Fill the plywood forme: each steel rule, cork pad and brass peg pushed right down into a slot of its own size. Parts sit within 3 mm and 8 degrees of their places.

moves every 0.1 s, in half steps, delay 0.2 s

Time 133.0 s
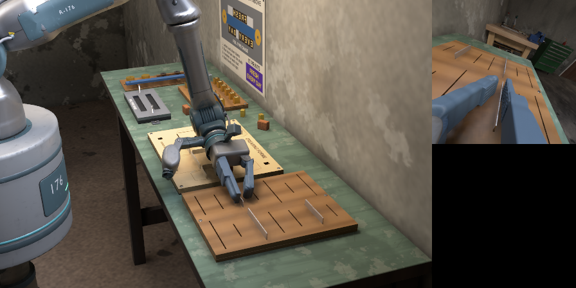C525 R506660522527534410405493469013e462547573

hold
hold
hold
hold
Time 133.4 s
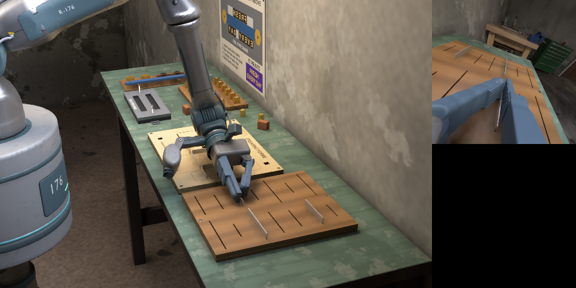C525 R506660522526534410405493470001e462547573

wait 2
R500486498
R498472498
R498460500
R497456504
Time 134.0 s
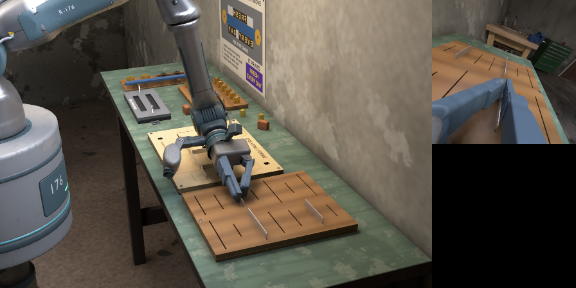C525 R506659522526534410405493470001e461545573

R496466522
R491478545
R487486581502500500500
R485486609
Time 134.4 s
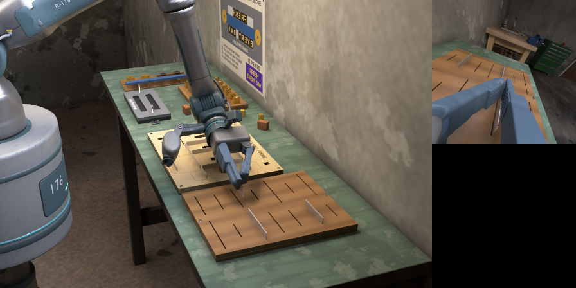C525 R506652525527534410405493469001e458540576

R484488627502502498500
R483492633502502498500
R482496635504500499500
R480498635
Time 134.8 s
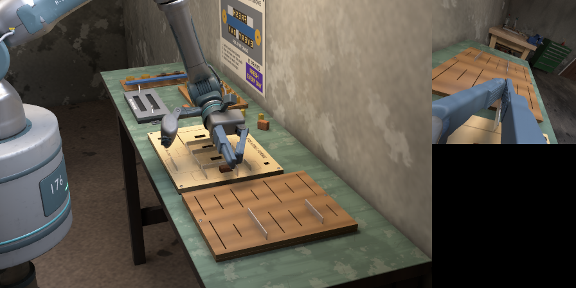C525 R504650549526535410405494470001e451540591

R480500635502500498500
R482502637502500498500
R482506635504500499500
R483506633
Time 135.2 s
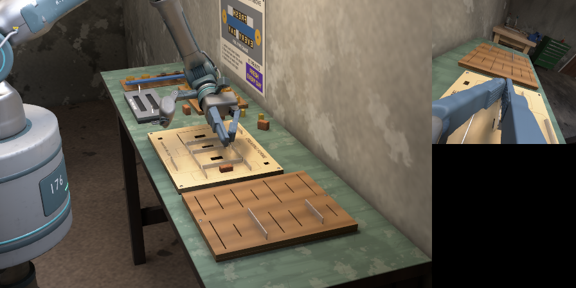C525 R501650574527536411405495470001e445544603

R483508621
R484510603502500498500
R489514567
R496514534
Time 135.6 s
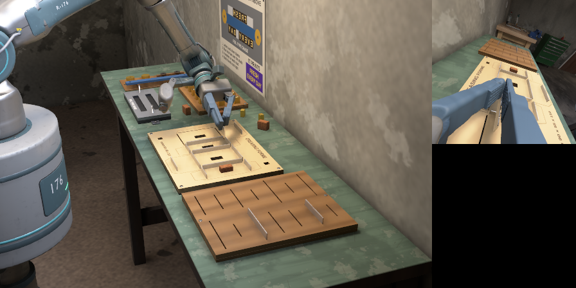C525 R498651602526538411405496470001e438553616

R498516510
R498514502
R498508500
hold
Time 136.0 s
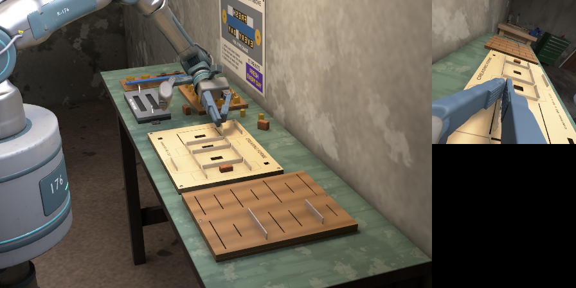C525 R497655612527538411405497470001e436561620

R498498498502500500500
hold
hold
hold
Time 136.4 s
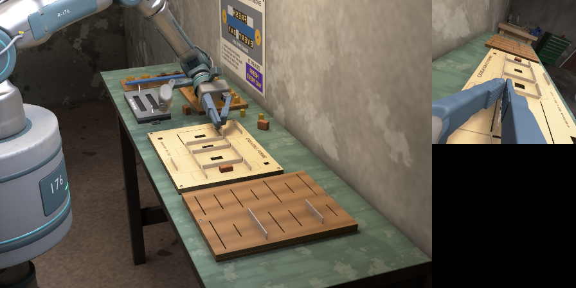C525 R497656612527539412405497470001e436561620

R498502498500498500500
R498506498498498500500
R496508497
R498506498
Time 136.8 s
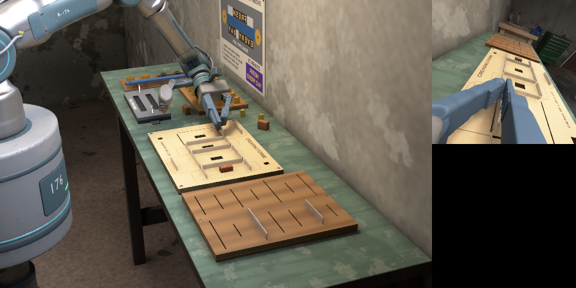C525 R497657612527539412405497469001e436562621

R500504498
R502500498
R502500500
R504502501
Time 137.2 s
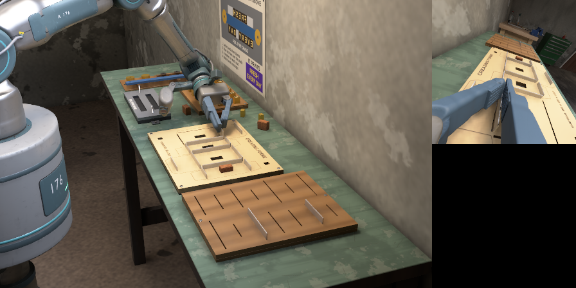C525 R497658612527538411405496469001e436564621

R501500496
R500498492
R500498492
R496502497496500499500
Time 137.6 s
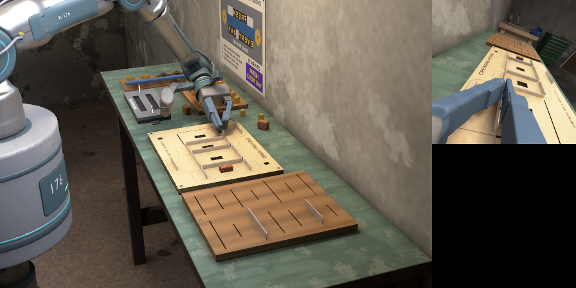C525 R498659612527538412405496469001e437564621

R496506499492500498500
R496508499493500497500
hold
R496498497
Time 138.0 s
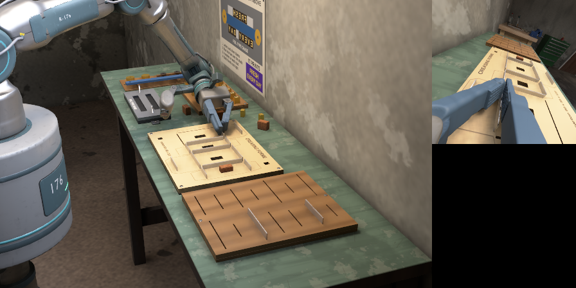C525 R498660612527535410405496469001e437567621

hold
hold
R496498497500500500510
R496498497500500500507
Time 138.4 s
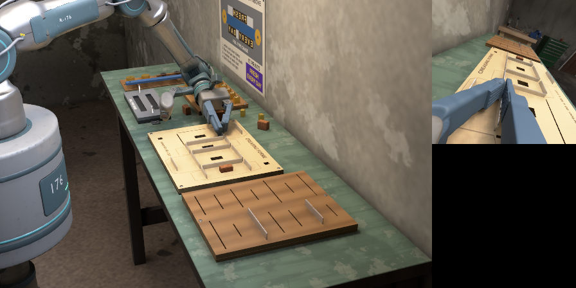C525 R497661612528534410405497469001e436568622

hold
hold
hold
hold
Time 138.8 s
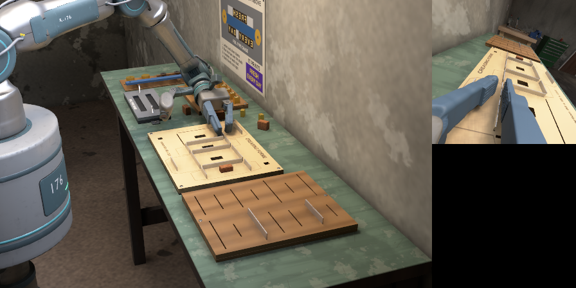C525 R497661612528534410405496469013e436568622

hold
hold
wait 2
R496484497
R494472497
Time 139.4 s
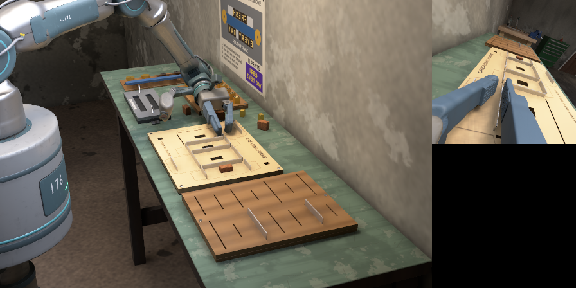C525 R497661612528534410405496469013e436568622

R497468495
R502472488
R513480464
R526484438
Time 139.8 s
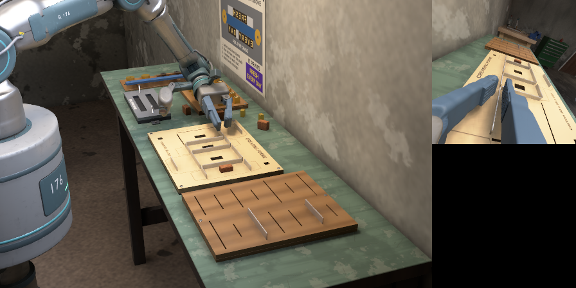C525 R497656611528534410405496469013e436563621

R540488410498500500500
R547490391
R552492380498500502500
R552492378498500500500
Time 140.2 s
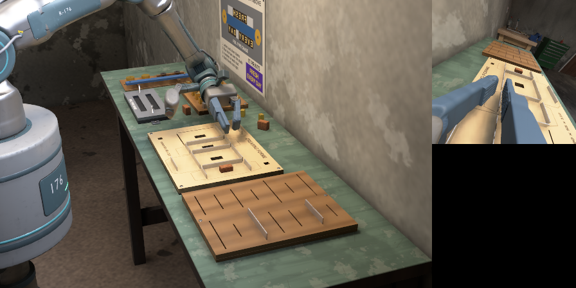C525 R505654594528533410405496469013e443557612

R554492378498500500500
R554494378498500500500
R554494378498500500500
R552496378
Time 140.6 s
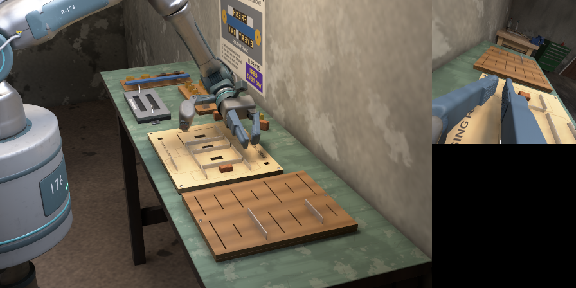C525 R515653571527532409405495469013e450554602

R554498378498500500500
R554500378
R554502378498498500500
R554502378498498500500
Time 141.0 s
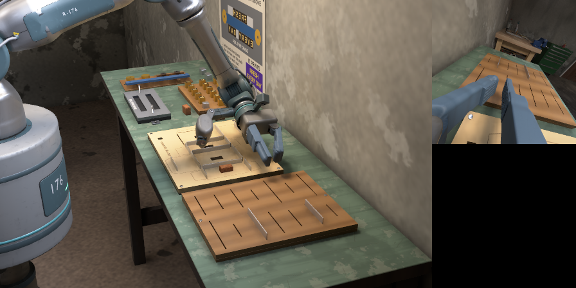C525 R527653543527531409405494470013e461553582

R552502378
R554502380498500498500
R547502391
R540502408498498500500
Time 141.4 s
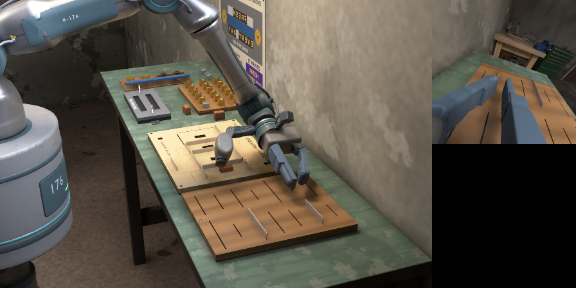C525 R539654517527530409405494470013e467556566

R526500440498498500500
R514500468
R504498491
hold
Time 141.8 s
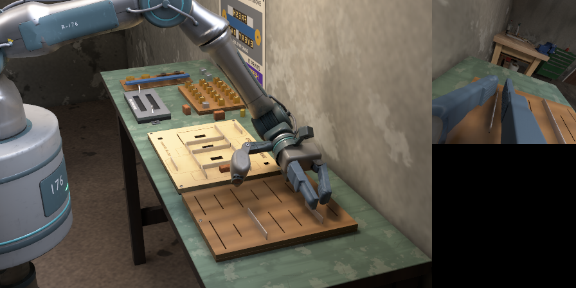C525 R544655504527530409405494470013e469559557

hold
hold
R498508500
R498518502498500502500
R500522502
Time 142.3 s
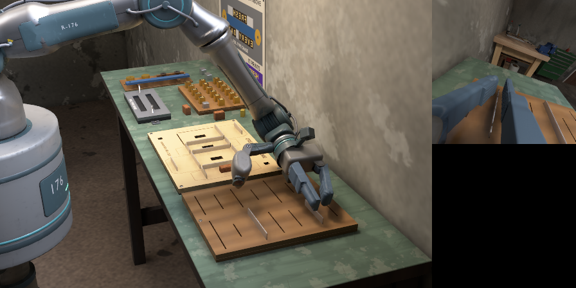C525 R545656503528530409405494469013e469560557

R500520500
R498514500
R496508499
R498502500
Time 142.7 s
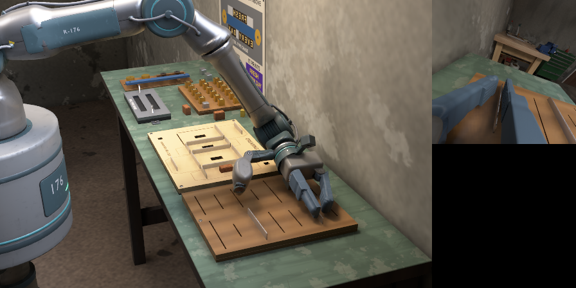C525 R545660503527529408405493469013e470565557

hold
hold
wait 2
R502498500500500500487
hold
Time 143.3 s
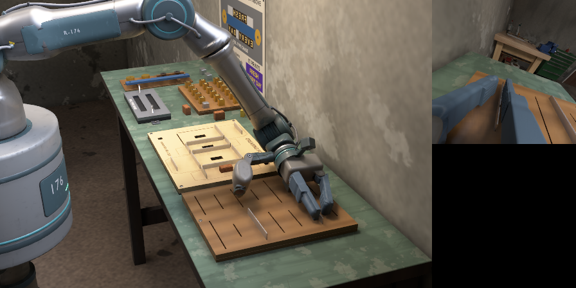C525 R545661503528529408405493469013e470566557

hold
hold
hold
hold
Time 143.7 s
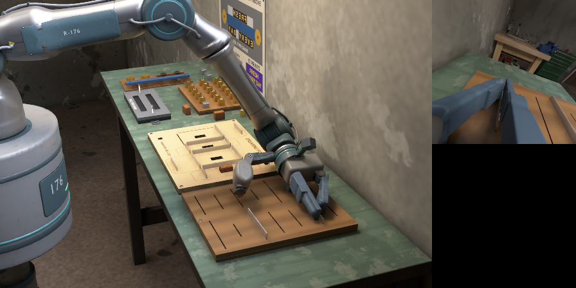C525 R546661504527529408405493469001e470566557

R498484500
R498470500
R498458500
R496458501
R485468515
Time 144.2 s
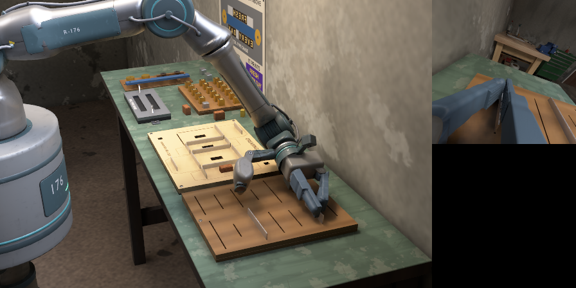C525 R546657504528529408405493469001e469562557

R469480533
R450488562
R435490583
R424490598502502498500
